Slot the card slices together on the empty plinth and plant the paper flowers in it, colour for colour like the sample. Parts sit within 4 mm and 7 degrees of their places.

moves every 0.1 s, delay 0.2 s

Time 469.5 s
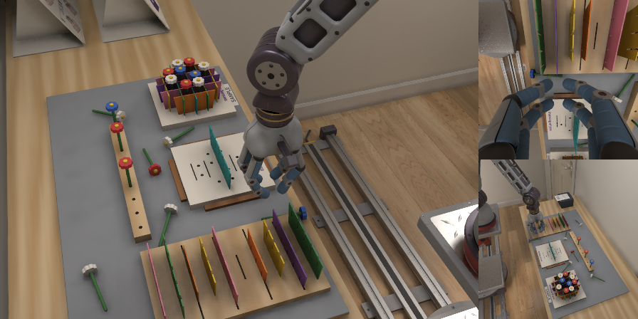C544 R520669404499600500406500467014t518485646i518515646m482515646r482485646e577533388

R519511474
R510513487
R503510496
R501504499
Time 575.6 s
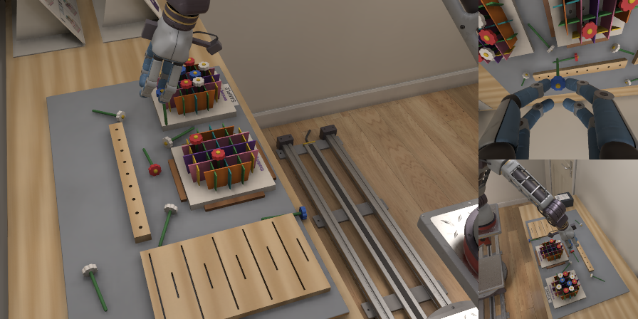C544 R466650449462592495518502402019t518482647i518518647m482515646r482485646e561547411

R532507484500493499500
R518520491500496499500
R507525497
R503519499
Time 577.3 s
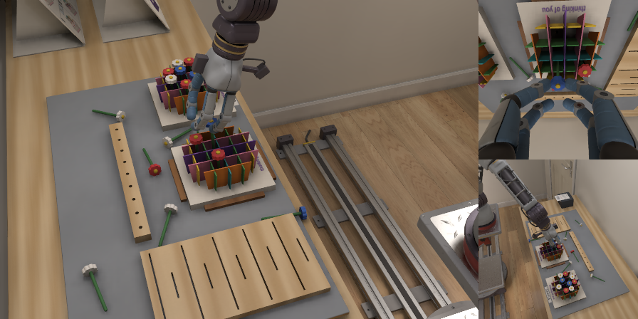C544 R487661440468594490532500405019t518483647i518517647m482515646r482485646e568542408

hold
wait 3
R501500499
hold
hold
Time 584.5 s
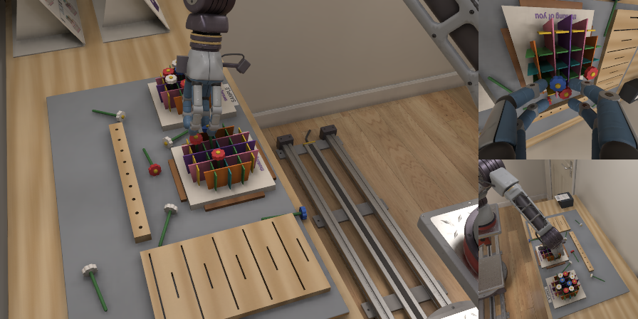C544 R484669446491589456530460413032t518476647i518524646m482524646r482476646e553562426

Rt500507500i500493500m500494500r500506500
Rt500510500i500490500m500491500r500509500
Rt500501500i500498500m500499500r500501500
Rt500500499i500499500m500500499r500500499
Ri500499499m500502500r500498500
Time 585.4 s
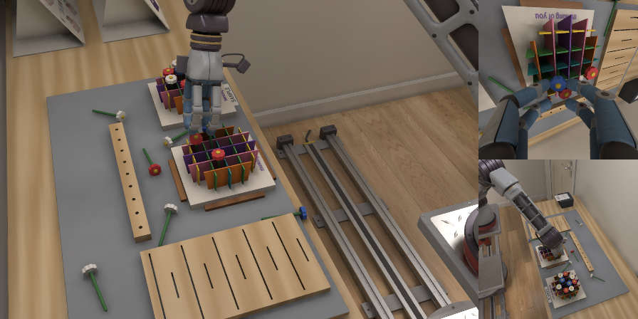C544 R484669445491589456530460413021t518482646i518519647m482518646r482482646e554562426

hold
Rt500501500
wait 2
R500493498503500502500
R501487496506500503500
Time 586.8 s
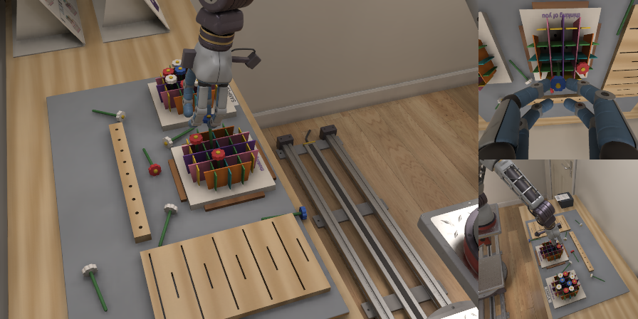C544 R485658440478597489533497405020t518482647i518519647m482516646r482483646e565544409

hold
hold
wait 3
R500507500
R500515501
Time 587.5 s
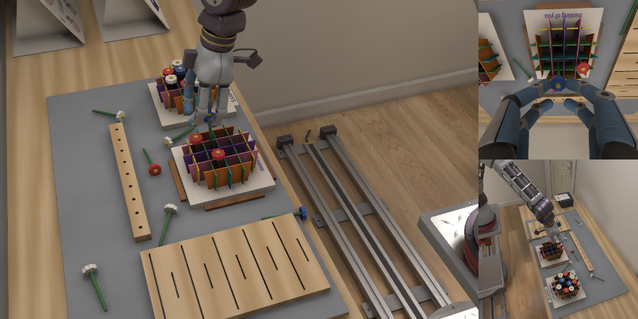C544 R486657439477597492532500405020t518483647i518519647m482516646r482483646e567542407

R499520501
R500519501
R500515500
R500511500
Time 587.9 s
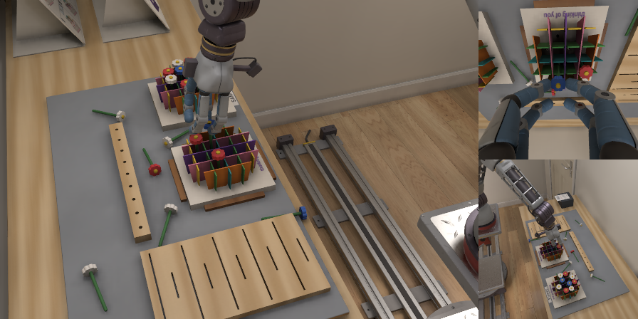C544 R485663440477597492532500405020t518483647i518519647m482516646r482483646e565544408

R500508500
R500506500
R500503500
hold
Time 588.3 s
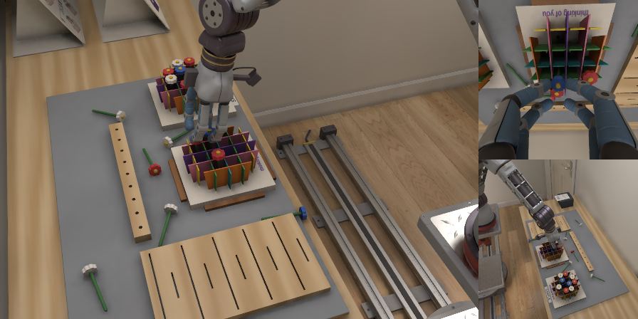C544 R485667440477597492532500405020t518483647i518518647m482516646r482483646e563546409

hold
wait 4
R501502499502500501500
R502503498503500502500
R502504498
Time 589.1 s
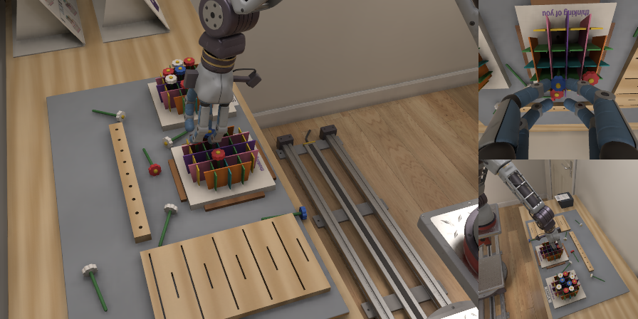C544 R485668440477597492532500405020t518483647i518518647m482516646r482483646e562546409

R501504500
hold
R500501500
hold
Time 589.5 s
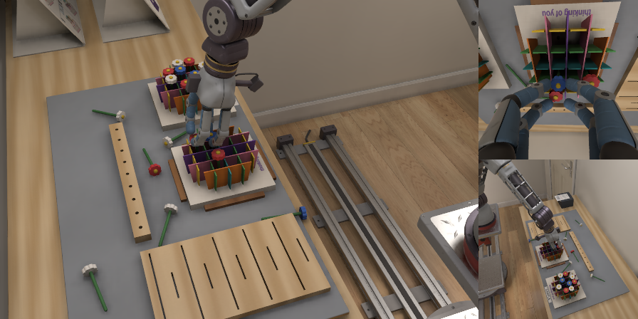C544 R486670439475597495532503405020t518483647i518518647m482516646r482483646e563546409

hold
Ri500499500
Rt500499500i500500501
Ri500501500m500501500r500499500
hold
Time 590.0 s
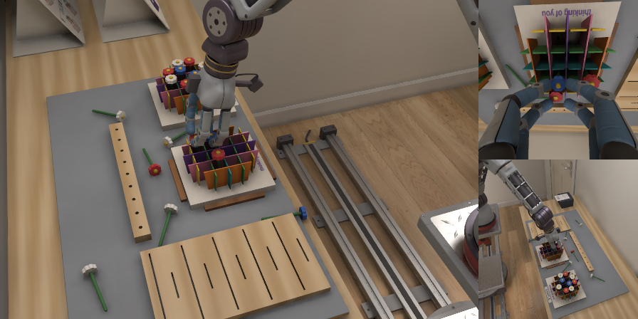C544 R486670439475597495532503405020t518483647i518518647m482516646r482483646e562546409

Rt500499500i500501499m500502500r500498500
Rt500498500i500502500m500502500r500498500
Rt500497500i500503500m500503500r500497500
Rt500497500m500503500r500497500
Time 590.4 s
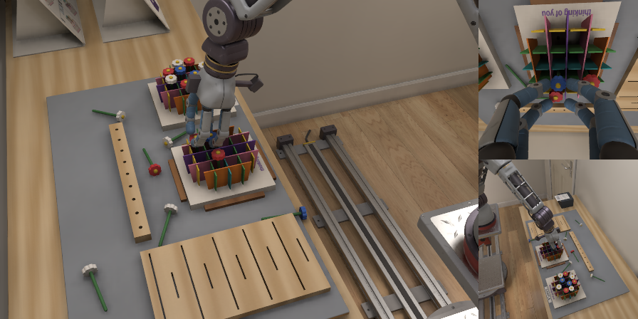C544 R486670439475597495532503405022t518481647i518520647m482517646r482483646e562546409

Ri500501500m500503500r500497500
hold
hold
hold
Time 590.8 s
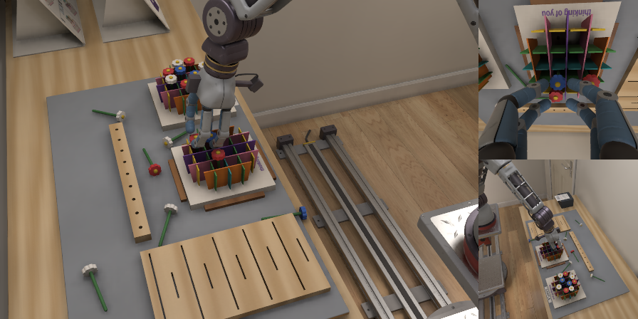C544 R486670439475597495532503405028t518478647i518522647m482521646r482479646e562546409

hold
hold
hold
hold
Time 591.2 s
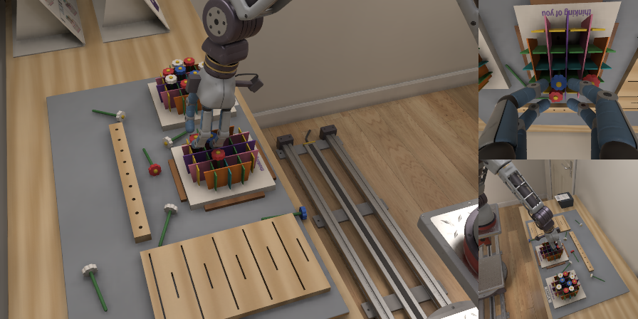C544 R486670439475597495532503405028t518478647i518522647m482522646r482478646e562546409

R500489500
R497478502500501500500t500499500i500501500m500502501r500498501
R486473512499506501500t500498500i500502500
R472480523496512501500
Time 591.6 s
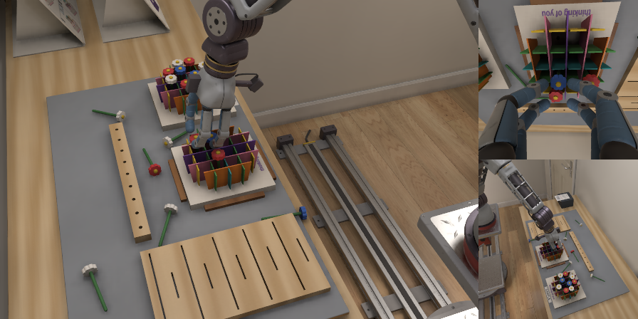C544 R486669439476597495532503405028t518478647i518522647m482522646r482478646e563545408

R459492534494518501500m500501500r500499500
R452504539493521501500
R449512542493523502500
R449513542493523502500
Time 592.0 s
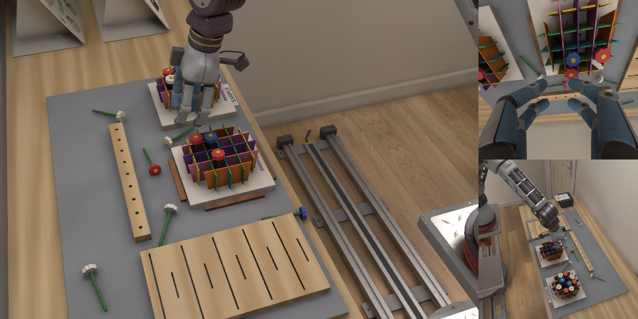C544 R476660447474596494518499402032t518476647i518524647m482523647r482477647e561548411

R448512542493523502500
R449512542494522502500
R453512539494521502500
R456512536494520502500
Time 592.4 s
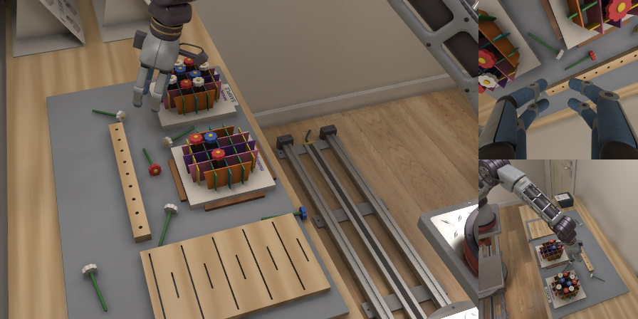C544 R455665464470595493487489402032t518476647i518524647m482524647r482476647e547567423

R464518529495516502500
R473527521497511502500
R484529512499506502500
R492525506
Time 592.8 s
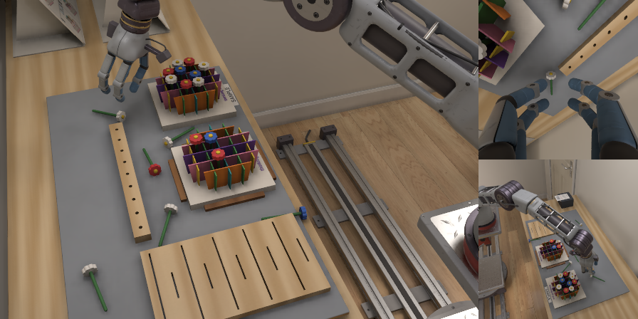C544 R438670478467594493461480410032t518476647i518524647m482524647r482476647e536592432

R498514502501501501500
R500507500
hold
hold
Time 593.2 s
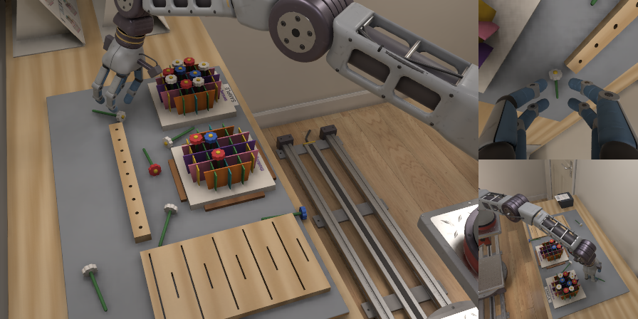C544 R433680481466594494456479413032t518476647i518524647m482524647r482476647e533604434

hold
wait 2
R498508500500499500500
R497516500499498500500
R497520499
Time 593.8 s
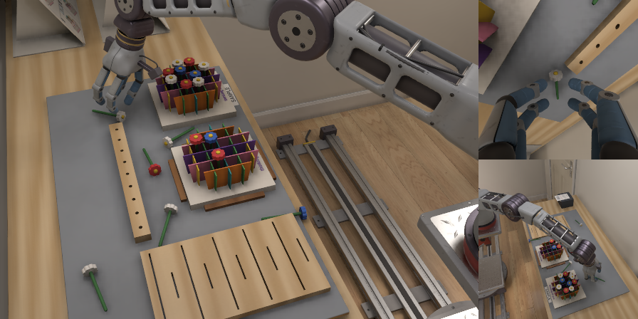C544 R434681481466594495456479413032t518476647i518524647m482524647r482476647e533604434

R498516500
R498509499
hold
hold
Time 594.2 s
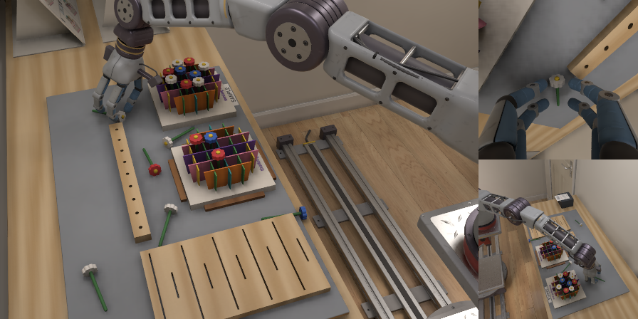C544 R432687481466594493458478412032t518476647i518524647m482524647r482476647e532610435

Rt500503500i500498500m500498500r500502500
Rt500506500i500494500m500494500r500506500
Rt500509500i500491500m500491500r500509500
Rt500506500i500495500m500494500r500506500
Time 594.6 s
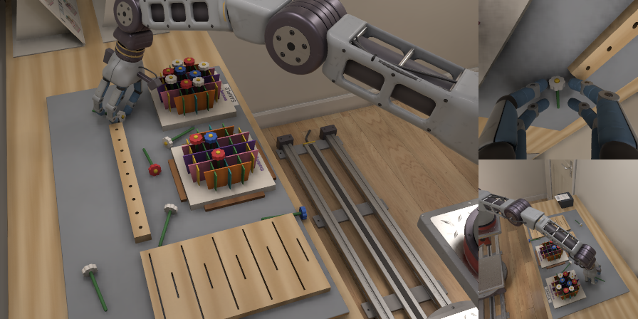C544 R432688481466594493458478412030t519477647i518523647m482523647r482477647e531611435

Rt500501500i500500499m500494500r500506500
Rt500503499i500496499m500498499r500502499
hold
hold
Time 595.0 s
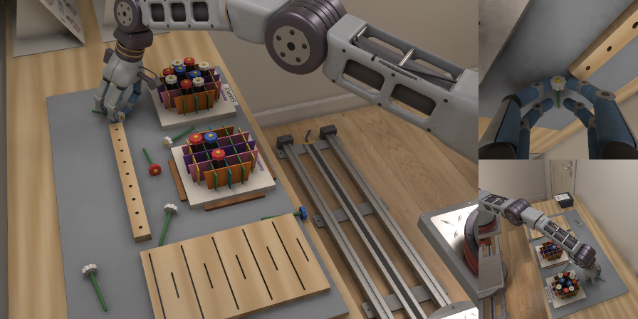C544 R432688481466594493458478412022t519482647i518520647m482515647r482485647e531610435

hold
Ri500497499
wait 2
R500492500
R500482500
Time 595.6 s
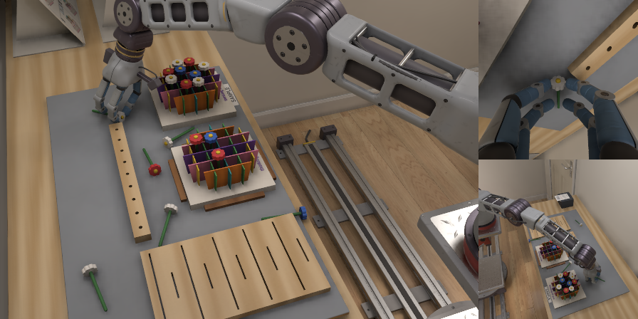C544 R432688481466594493458478412021t519482647i518519647m482515646r482485646e531611435

R501472500
R505470497499501499500
R517469489494505492500
R531470479488510485500
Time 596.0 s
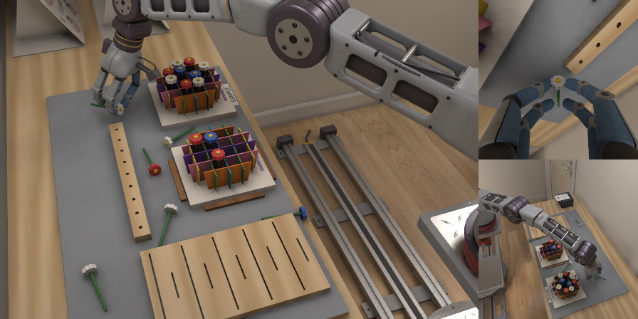C544 R432680480466594493458478412020t519483647i518519647m482515646r482485646e532607434

R541474473484514480500
R547476470482515478500
R549480468481515476500
R549480468481515476500
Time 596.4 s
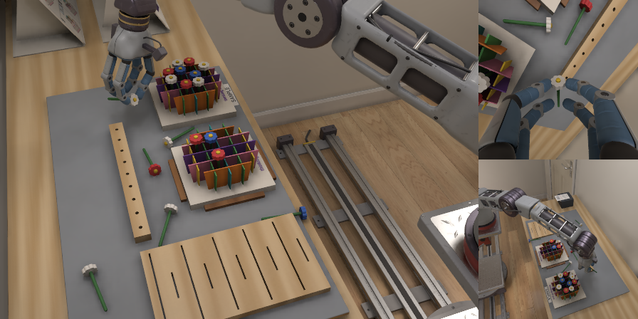C544 R446669472483597481441475423020t519483647i518519647m482515646r482485646e534597433

R549480468481516476500
R550480468481516476500
R550481468481515476500
R548483470481515477500
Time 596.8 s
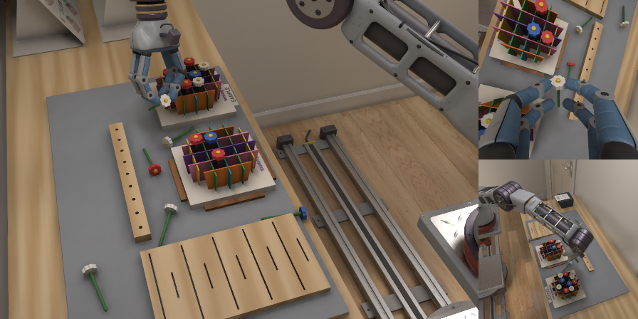C544 R466661459507591459419481444019t519483647i518519647m482515646r482485646e538589433

R542490474483513480500
R535498479486511483500
R521508487492506490500
R509513494496502496500
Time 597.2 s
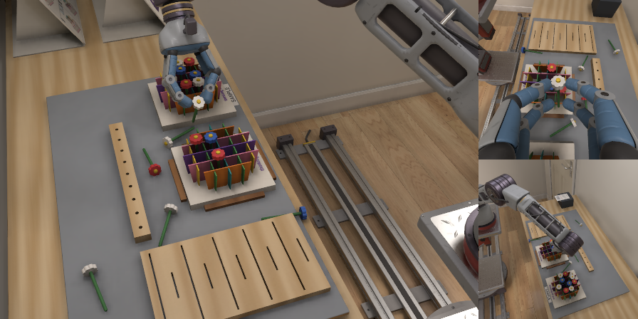C544 R484654447521574436407495464019t519483647i518519647m482515646r482485646e543581433

R501510499499500499500
hold
hold
R500501500
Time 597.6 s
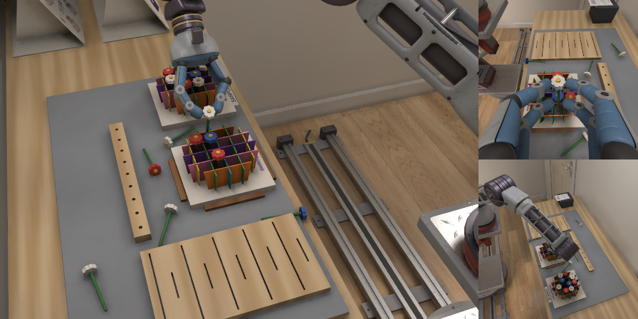C544 R488658444523569432405499468019t519483647i518519647m482515646r482485646e544581434

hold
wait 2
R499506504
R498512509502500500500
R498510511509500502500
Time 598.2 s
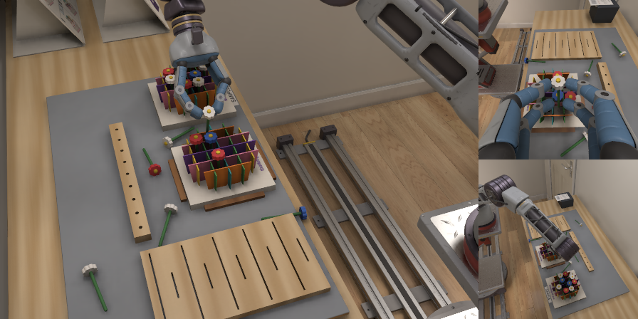C544 R488658444523570432405500468019t519483647i518519647m482515646r482485646e544581434

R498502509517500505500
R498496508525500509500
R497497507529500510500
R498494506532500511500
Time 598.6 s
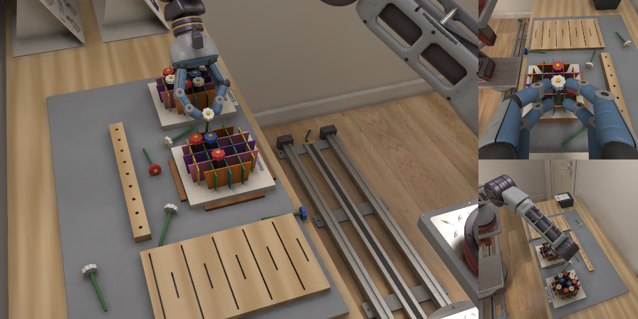C544 R487661448521577440405500468019t519483647i518519647m482515646r482485646e545579433

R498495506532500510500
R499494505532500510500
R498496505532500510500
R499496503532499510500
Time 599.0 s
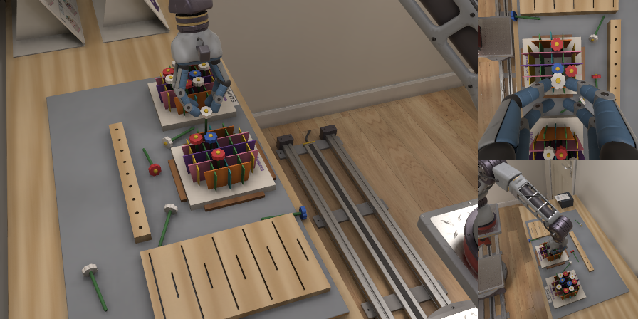C544 R486660452508597477405500468019t519483647i518519647m482515646r482485646e553559421

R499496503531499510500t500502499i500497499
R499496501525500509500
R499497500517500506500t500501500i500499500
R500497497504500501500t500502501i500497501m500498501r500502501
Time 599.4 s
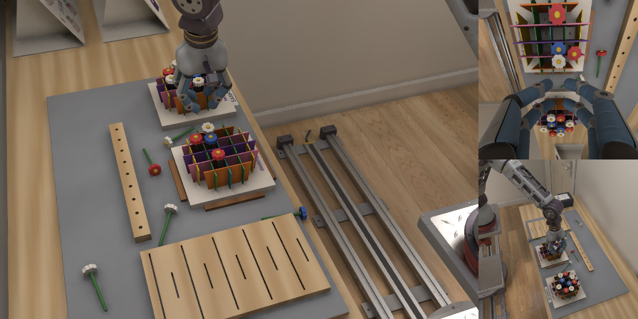C544 R485659455494598520405501467016t519485646i518517646m482515646r482485646e560547407

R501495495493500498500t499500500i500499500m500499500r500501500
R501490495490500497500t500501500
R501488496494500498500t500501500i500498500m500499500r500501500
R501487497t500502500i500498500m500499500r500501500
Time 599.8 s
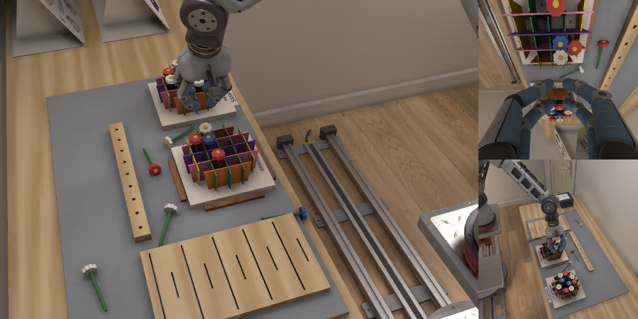C544 R485657454490595529405500468012t518486647i518515647m482514647r482486647e562544404

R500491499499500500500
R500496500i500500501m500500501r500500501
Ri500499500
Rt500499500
